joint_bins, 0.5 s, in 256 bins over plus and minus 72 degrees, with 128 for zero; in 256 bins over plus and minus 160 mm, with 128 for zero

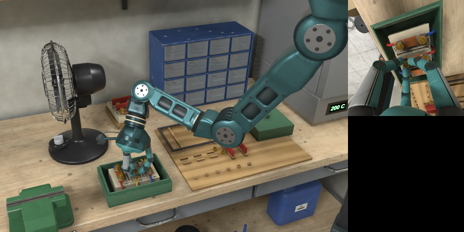R joints -11 24 83 41 -103 102, 493 154 76, 0 0 -100, 18 -98 0, 13, tips 0 -14 153, 11 7 153, -15 9 153. Torso joints 824. Base. Camera -111 836 833, 48 -70 -53, -82 -57 2

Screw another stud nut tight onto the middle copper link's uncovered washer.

119 113 151 89 169 210 25 128 126 128 130 130 129 127 128 128 128 128 128 128
